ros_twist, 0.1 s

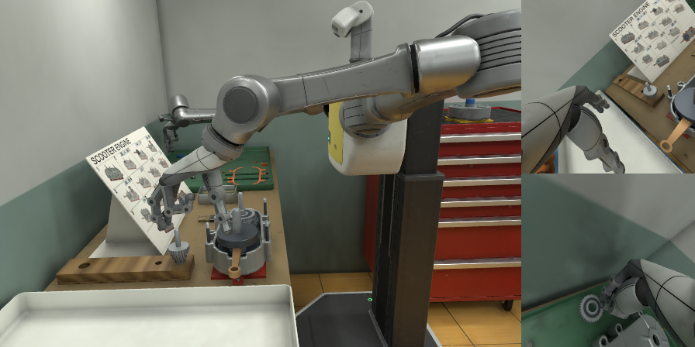R 776 -523 870, 0 -1 -100, 58 -82 1, 0, tips 18 47 134, 26 56 136, 6 53 134, -11 44 68. L 468 552 983, 1 0 -100, -97 25 -1, 101, tips 9 7 134, 25 -110 136, 7 -109 135, -11 -43 71. Base. Camera 347 1118 1243, 1 -96 -30, -100 0 -4

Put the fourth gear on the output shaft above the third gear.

right_twist: {linear: {x: 0.009, y: -0.012, z: -0.022}, angular: {x: 0.00, y: 0.00, z: -0.12}}
right_gripper: {position: 0.015}
right_thumb: {thumb_x: -0.026, thumb_y: -0.154, thumb_z: 0.017}
right_index: {index_x: 0.016, index_y: 0.135, index_z: 0.016}
right_middle: {middle_x: 0.004, middle_y: 0.148, middle_z: 0.017}
right_ring: {ring_x: 0.000, ring_y: 0.000, ring_z: 0.012}
left_twist: {linear: {x: 0.000, y: 0.000, z: 0.000}, angular: {x: 0.00, y: 0.00, z: 0.00}}
left_gripper: {position: 0.101}
left_thumb: {thumb_x: 0.000, thumb_y: 0.000, thumb_z: 0.000}
left_index: {index_x: 0.000, index_y: 0.000, index_z: 0.000}
left_middle: {middle_x: 0.000, middle_y: 0.000, middle_z: 0.000}
left_ring: {ring_x: 0.000, ring_y: 0.000, ring_z: 0.000}
cmd_vel: {linear: {x: 0.000, y: 0.000}, angular: {z: 0.00}}
